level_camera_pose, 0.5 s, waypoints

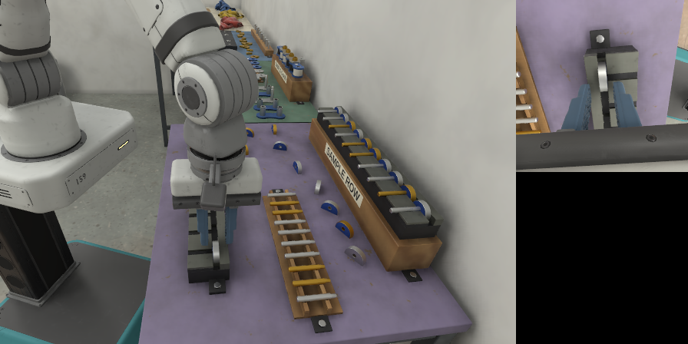R -38 345 332, -1 100 1, -99 -1 -16, 25. Camera 404, 4 57 82, 100 -7 0
R491586333499600501401499484025

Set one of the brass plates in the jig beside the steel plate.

R494584380499600501405500469025
